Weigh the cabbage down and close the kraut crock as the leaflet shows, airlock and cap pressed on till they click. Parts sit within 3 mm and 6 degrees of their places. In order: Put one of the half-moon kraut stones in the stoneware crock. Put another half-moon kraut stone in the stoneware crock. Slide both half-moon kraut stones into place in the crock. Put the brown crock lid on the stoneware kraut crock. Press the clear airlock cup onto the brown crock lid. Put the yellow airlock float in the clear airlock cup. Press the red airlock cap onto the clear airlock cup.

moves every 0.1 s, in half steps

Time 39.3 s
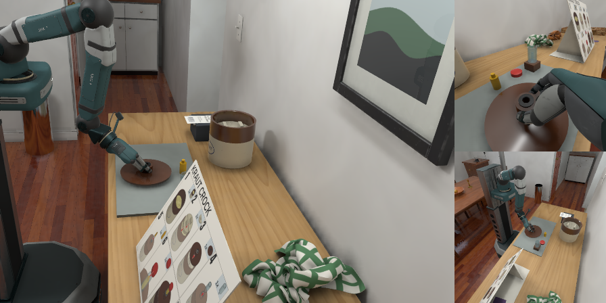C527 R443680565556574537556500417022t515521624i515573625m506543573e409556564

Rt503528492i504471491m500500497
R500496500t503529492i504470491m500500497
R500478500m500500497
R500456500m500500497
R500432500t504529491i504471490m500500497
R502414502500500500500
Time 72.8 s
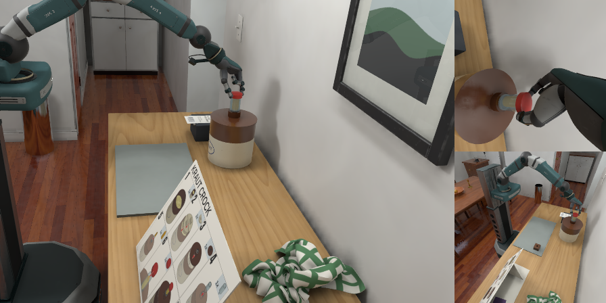C527 R518624610531588464575501566024t515519624i516572625m507544563e402540595

R502516498500500500500
R502516498t505529492m500501499
hold
hold
R500506500
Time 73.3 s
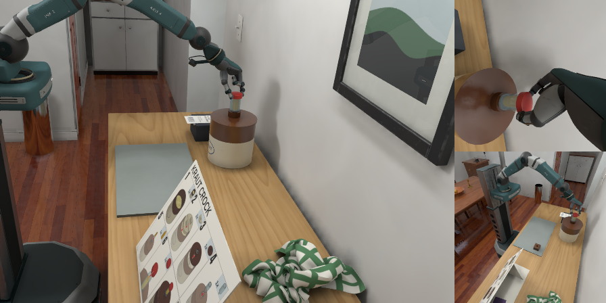C527 R518625610532588464575500566024t515519624i516572625m507545562e402541595

R498500500
R498494500
R498490502
hold
R498492500
hold
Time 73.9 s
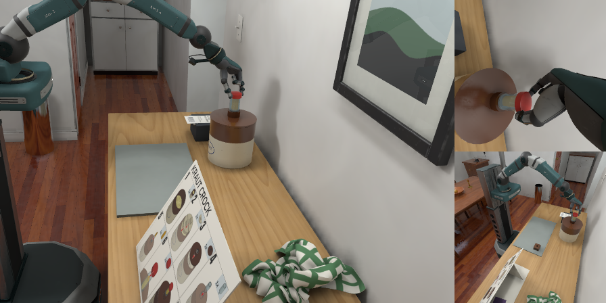C527 R518624610531588464575501566024t518519624i517571625m507545562e402540595

hold
R500492498
R499492496
R499496496t500529492
R498500498
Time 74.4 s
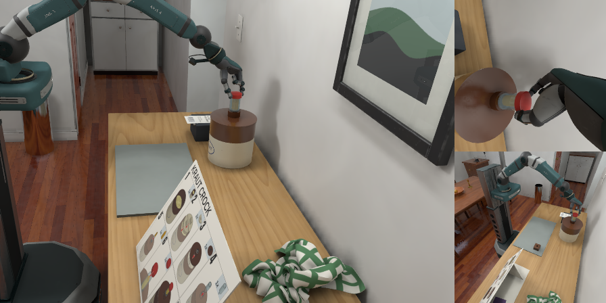C527 R518624610531588464575501566024t519519624i517572625m507545562e402540595

R498500500
R498498500
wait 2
Rt500515497i501486497
Rt500499500i500499500
Rt500498500i500502500
R500498500t500496500i500503500
Rt499490500i500510500m500499503
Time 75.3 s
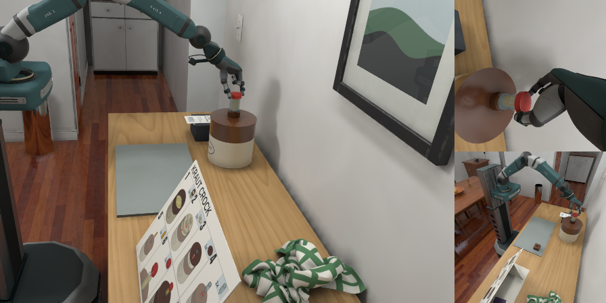C527 R518624609531588464575501566029t519516624i517575625m507545562e402540595

R498496500t497489500i499513500m500499506
R498484500t497494500i499508500
R500466500m500500506
R500454498t499501500m500500506
R497448492500502500500m500499505
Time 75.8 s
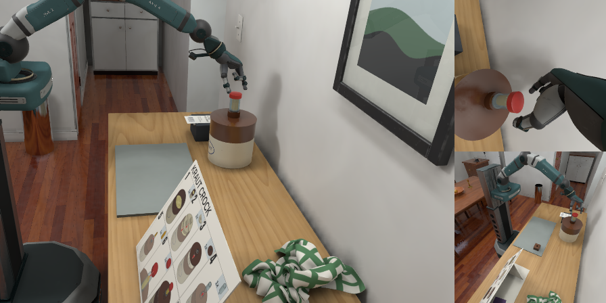C527 R517618609531588464575501566042t516508624i516585625m507544571e400537594

R492444479500504500500
R487440462500506500500
R483446448500508500500
R481458440500510500500
R484472446500508500500
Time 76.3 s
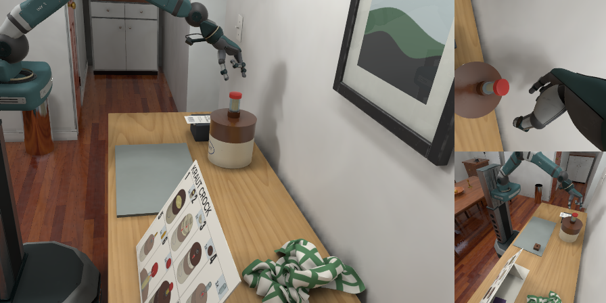C527 R514604599530588462579500562041t515508624i516585625m507543574e394530590

R488482457500506500500
R494490477
R496496490
R499500496500500502500
hold
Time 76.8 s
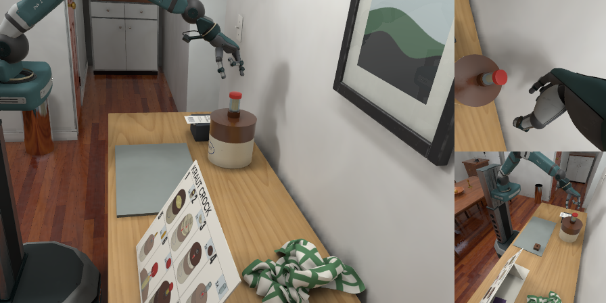C527 R512601594528588461580500560041t515508624i516585625m507543574e392527588

hold
R500500500500500500500
hold
hold
hold
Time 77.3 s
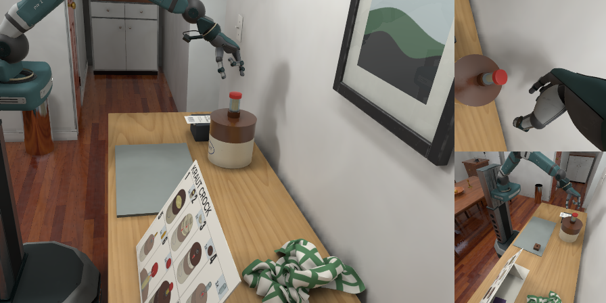C527 R512601594528588461580501560041t515508624i516585625m507543574e392528588

hold
hold
hold
hold
hold
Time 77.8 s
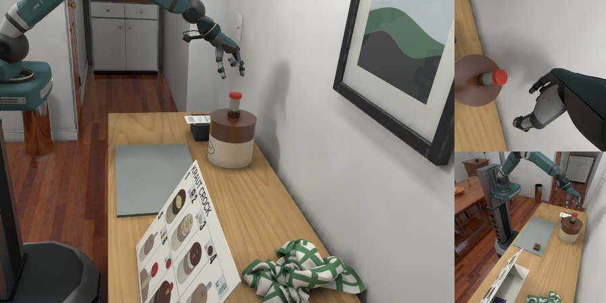C527 R512601594528588461580501560041t515508624i516585625m507543574e392528588

done
